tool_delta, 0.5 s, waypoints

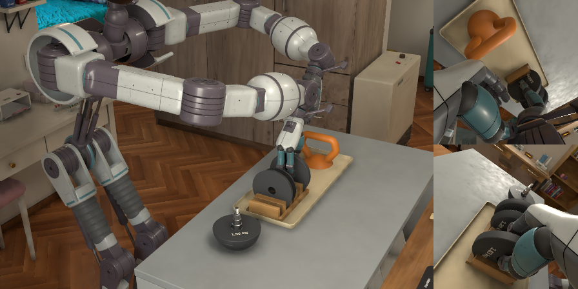R 206 922 1653, 0 100 -1, -54 0 -84, 4, tips 22 47 152, 34 72 154, 9 71 154. L 248 782 1802, -53 0 -85, 1 -100 -1, 42, tips 21 -27 153, 30 -89 154, 6 -89 155. Base. Camera 1004, -1 45 89, 100 3 0

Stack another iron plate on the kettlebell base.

R500499492501500500496t503527489i497484494m498485493 L500500500500500500499t500500500i500501500m500500499 B500500500
